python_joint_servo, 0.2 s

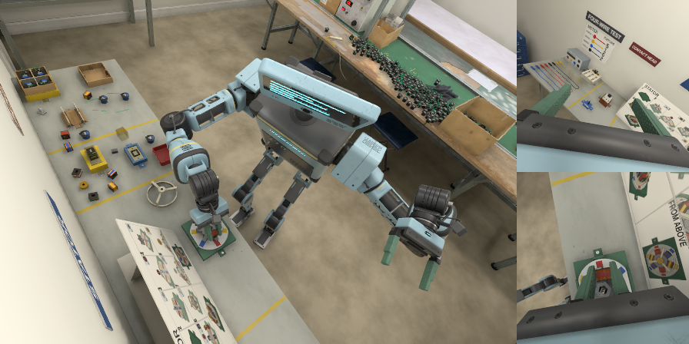R joints 107 19 -68 92 -101 80 -7, 559 18 91, 13 45 -89, 96 -27 1, 25. L joints 50 73 41 133 65 -93 -132, 426 478 388, 93 17 -32, 25 -94 22, 110. Torso joints 334. Base. Camera 878 191 968, -57 -20 -79, -59 77 23
right.servo_j([1.866, 0.337, -1.181, 1.598, -1.768, 1.390, -0.125])
right.gripper.move(0.025)
left.servo_j([0.874, 1.278, 0.716, 2.324, 1.143, -1.617, -2.308])
left.gripper.move(0.110)
torso.move(0.334)
base.move(0.000, 0.000, 0.000)

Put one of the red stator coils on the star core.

right.servo_j([1.858, 0.323, -1.188, 1.606, -1.763, 1.387, -0.148])
right.gripper.move(0.000)
